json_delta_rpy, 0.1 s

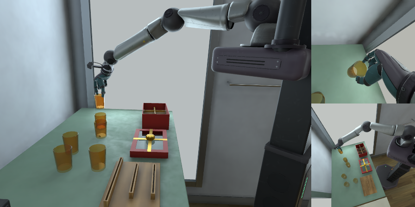R 783 243 950, 0 0 -100, 100 0 0, 34, tips 15 13 124, 15 79 125, 6 45 63, -10 42 56, -22 42 51. Base. Camera -215 745 1210, 70 -66 -28, -68 -74 3

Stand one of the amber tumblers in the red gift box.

{"arm": {"position": {"x": -16.2, "y": -13.1, "z": 7.2}, "rotation": {"roll": 0.3, "pitch": -0.1, "yaw": -1.0}, "grip": 0.20}}
